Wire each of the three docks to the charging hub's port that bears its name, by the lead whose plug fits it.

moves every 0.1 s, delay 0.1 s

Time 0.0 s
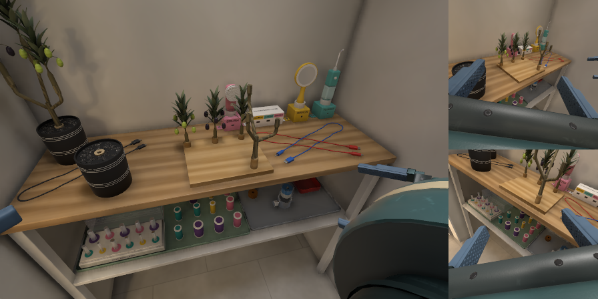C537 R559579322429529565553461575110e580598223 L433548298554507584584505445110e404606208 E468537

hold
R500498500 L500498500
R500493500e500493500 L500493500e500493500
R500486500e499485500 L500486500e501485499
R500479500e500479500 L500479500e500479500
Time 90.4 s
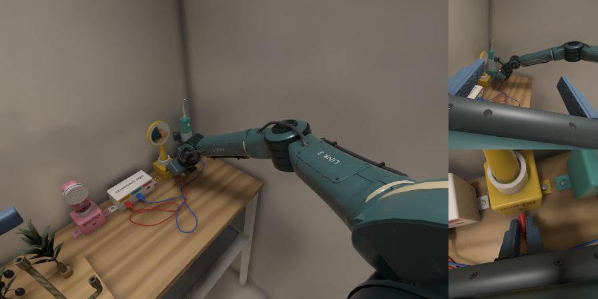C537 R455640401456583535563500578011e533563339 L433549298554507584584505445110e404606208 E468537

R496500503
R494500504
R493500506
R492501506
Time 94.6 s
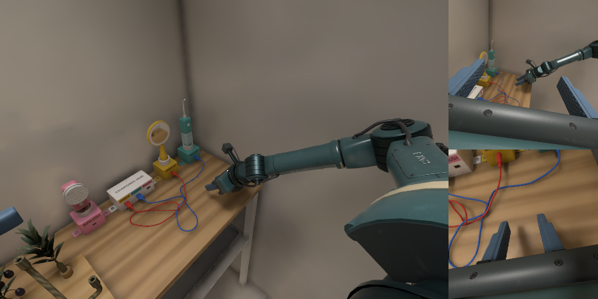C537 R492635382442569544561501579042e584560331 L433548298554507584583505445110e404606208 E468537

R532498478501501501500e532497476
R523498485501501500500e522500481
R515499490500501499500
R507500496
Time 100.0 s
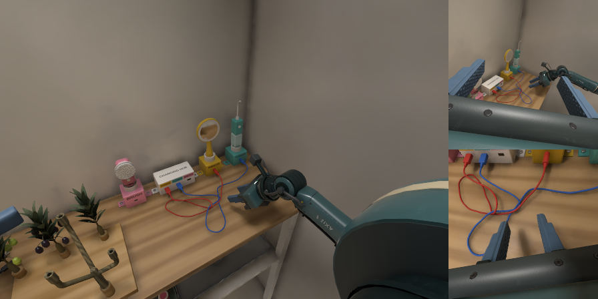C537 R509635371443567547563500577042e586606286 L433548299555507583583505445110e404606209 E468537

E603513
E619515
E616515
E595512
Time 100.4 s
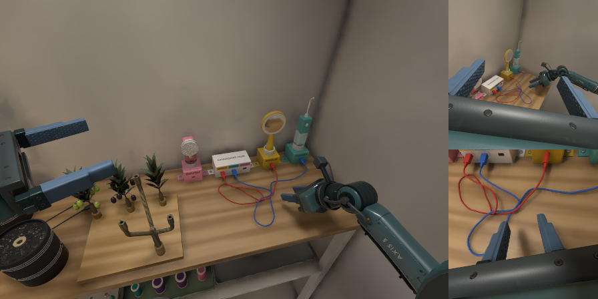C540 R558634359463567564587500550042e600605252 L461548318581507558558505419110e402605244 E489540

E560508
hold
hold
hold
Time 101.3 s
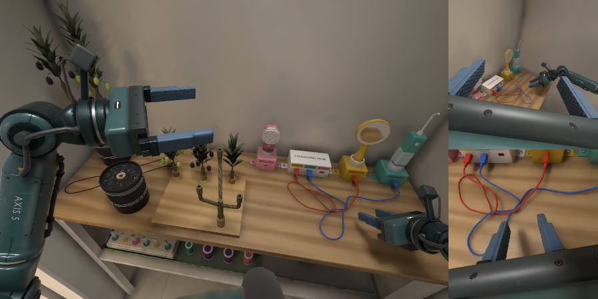C542 R597633333486567573598500519042e601604218 L492547327596507528528505404110e412604276 E508542

L464503512494495516500
L455501513491493522500
L447501511489492525500
L443505506488493526500
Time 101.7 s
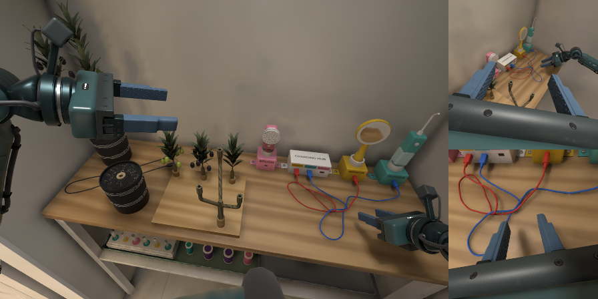C542 R597633333486567573598500519042e601604218 L476548332588533534535504406076e400594281 E508542

L440512501488493525500e465460495
L440520498488492524500e471469486
L441528495488491523500
L443534494488491521500e473476468
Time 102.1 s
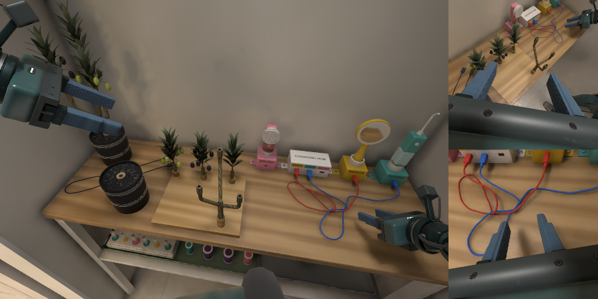C542 R597633333486567573598500519042e601604218 L451554332566567534544502410076e384577279 E508542

L445540494488490519500e476480463
L448544495488488517500e483487465
L451547498489486515500e490496471
L454549503490485512500e493498474
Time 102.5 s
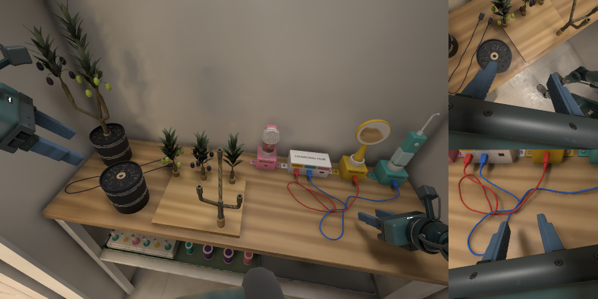C542 R597633333486567573598500519042e601604218 L429571330540587529558501418076e375570266 E508542

L457549509491484510500
L460548515492483509500
L464546523492482507500
L467542531493482506500
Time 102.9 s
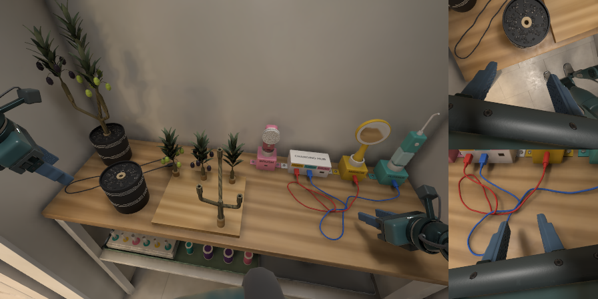C542 R597633333486567573598500519042e601604218 L411591336522594525575500434076e373569258 E508542

L473534535494485505500e501490523
L479526535496488503500e508503528
L487518527499493501500
L492514518501496500500
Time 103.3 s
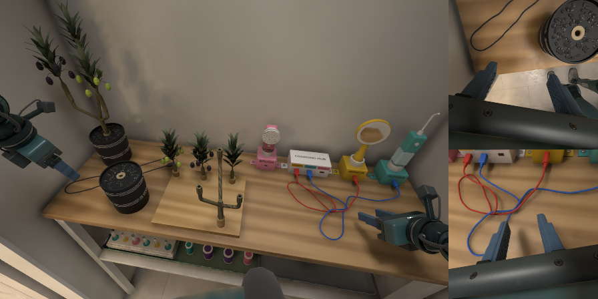C542 R597633333486567573598500519042e601604218 L400604349512597520587500451076e374566266 E508542

L496508509
hold
hold
hold
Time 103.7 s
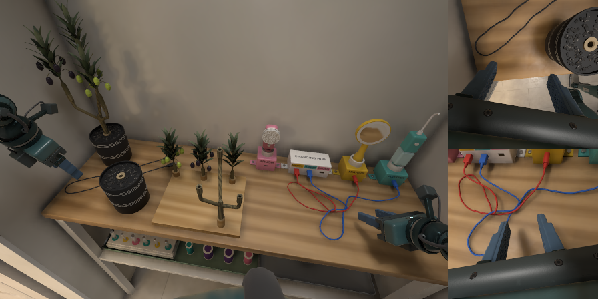C542 R597633333486567573598500519042e601604218 L399607353511597521588500453076e376569269 E508542

hold
hold
L500507504499503500497
L500515507499506501497
L501524512498509501500
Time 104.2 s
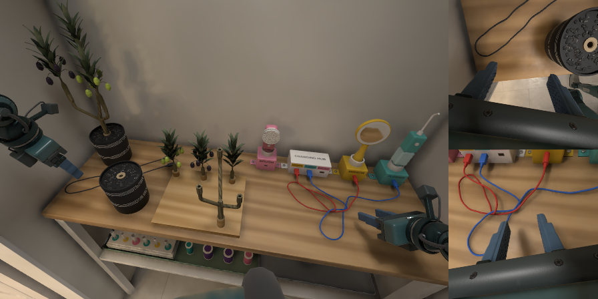C542 R597633333486567573598500519042e601604218 L399608353512597521588500452076e376569270 E508542

L500530515498512502500
L500534516498513502500
L500533516498513502500
L500531515498512502500
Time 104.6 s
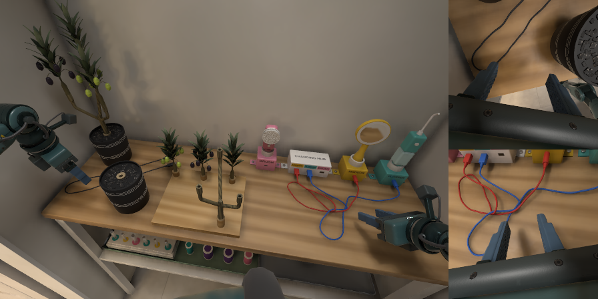C542 R597633333486567573598500519042e601604218 L399620359512598516579500439073e381575276 E508542

L500527514498510502500
L500521510498508502500
L500515507499506501500
L500508504
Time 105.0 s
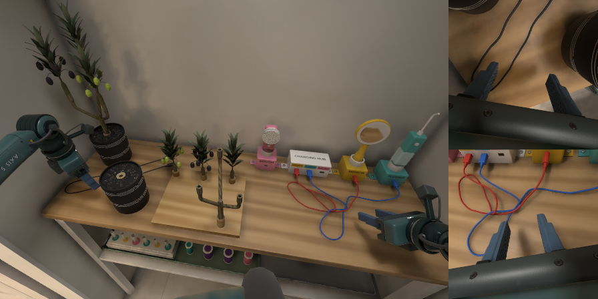C542 R597633333486567573598500519042e601604218 L399631365512599511569500427073e388579283 E508542

hold
L500500500
hold
hold
L500502501
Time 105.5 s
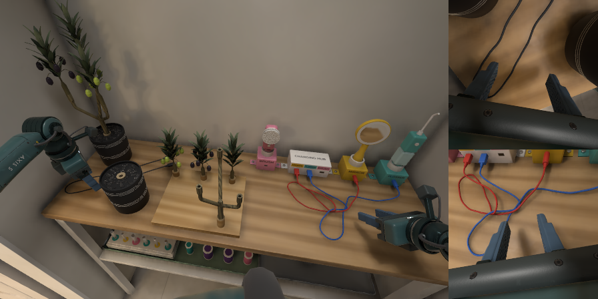C542 R597633333486567573598500519042e601604218 L399633366512599511567500426073e389579285 E508542

L499504503
L499504504
L499504504
L500504504
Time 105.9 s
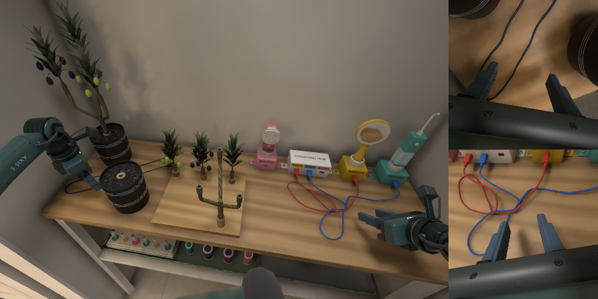C542 R597633333486567573598500519042e601604218 L398635367512599511567500426073e390579285 E508542

L499505504
L499504504
L499504504
L500504504
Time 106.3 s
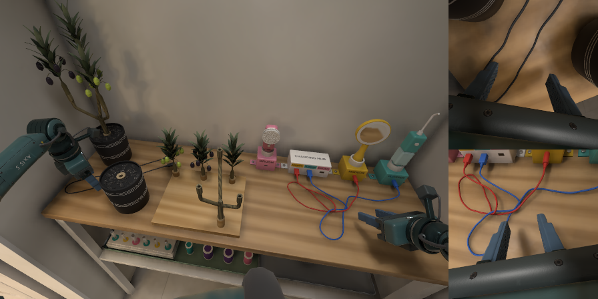C542 R597633333486567573598500519042e601604218 L398637368512599511567500426073e392580287 E508542

L499505504
L499504504
L499504504
L499503505
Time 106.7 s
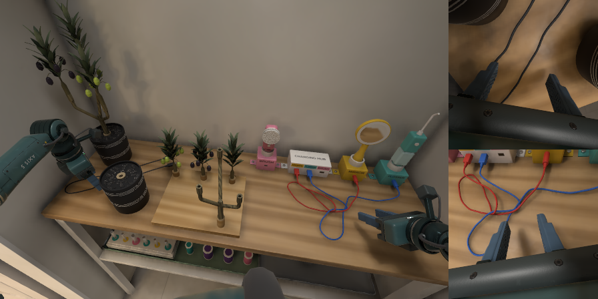C542 R597633333486567573598500519042e601604218 L398638370512599511567500426073e393580289 E508542

L499503505
L499503505500501501500
L499504504
L499503505500500500500
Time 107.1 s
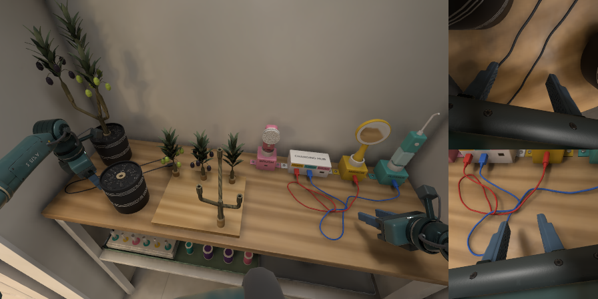C542 R597633333486567573598500519042e601604218 L397640372512599510567500425073e395580291 E508542

L499503505
L499503505
L499503504
L499504503
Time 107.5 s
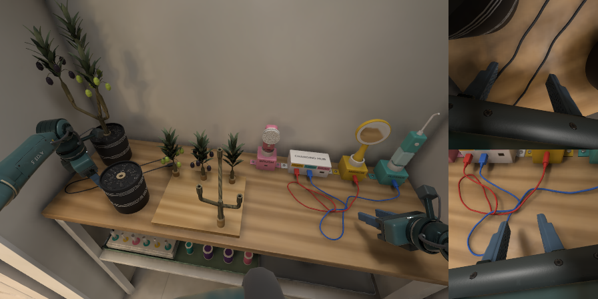C542 R597633333486567573598500519042e601604218 L397641374512599511567500425073e398580294 E508542

L500505502
L500506501
L500505500
L500505500
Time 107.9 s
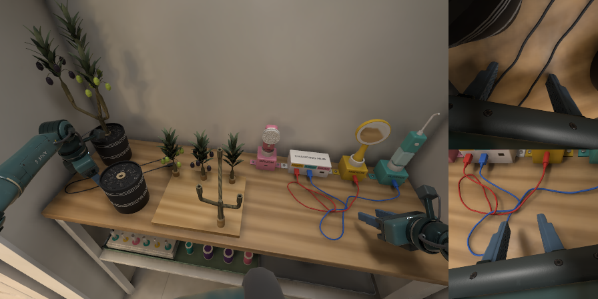C542 R597633333486567573598500519042e601604218 L397643375512599511567500425073e399580295 E508542

L500505500
L500500500
hold
hold
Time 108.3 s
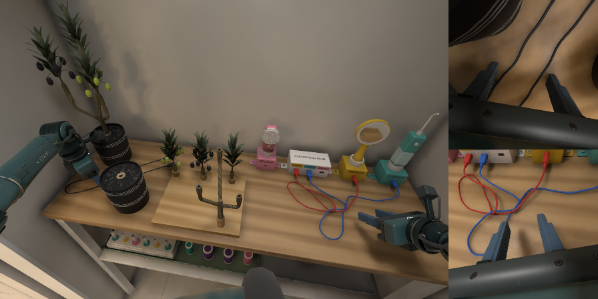C542 R597633333486567573598500519042e601604218 L397644375512599510567500425073e399580296 E508542

hold
hold
hold
L500500500500500500496
hold
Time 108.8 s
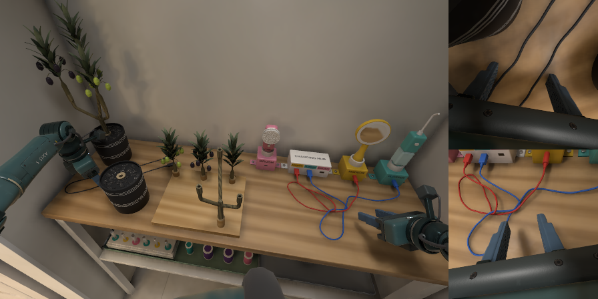C542 R597633333486567573598500519042e601604218 L397644375512599511567500425073e399580295 E508542

L500500500500500500496
hold
L500500500500500500496
hold
